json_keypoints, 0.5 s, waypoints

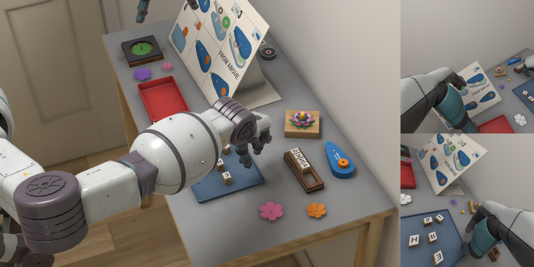R 734 -425 920, 2 -1 -100, 83 56 1, 14, tips 21 34 154, 23 83 155, 8 54 92. L 655 -93 1175, 0 0 -100, -100 0 0, 119, tips 21 14 152, 30 -130 154, 6 -130 154. Camera 249 -1469 2117, 23 68 -70, 92 -38 -6
{"right": {"points": [731.6, -423.9, 1040.2, 719.6, -434.9, 920.1, 747.6, -415.7, 920.4], "thumb": [21.1, 33.7, 153.5], "index": [23.0, 82.5, 155.1], "middle": [8.3, 53.7, 92.3]}, "left": {"points": [655.1, -93.3, 1294.8, 585.5, -93.4, 1174.9, 724.5, -93.3, 1174.8], "thumb": [21.5, 13.6, 151.9], "index": [29.9, -129.7, 153.6], "middle": [5.8, -130.2, 154.5]}}

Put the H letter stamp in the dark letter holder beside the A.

{"right": {"points": [630.3, -368.0, 1031.4, 625.7, -384.5, 911.4, 636.6, -352.0, 911.4], "thumb": [21.3, 33.7, 153.5], "index": [23.0, 83.3, 155.1], "middle": [8.0, 53.9, 92.7]}, "left": {"points": [655.5, -92.9, 1294.8, 585.9, -93.0, 1174.8, 724.9, -92.7, 1174.7]}}
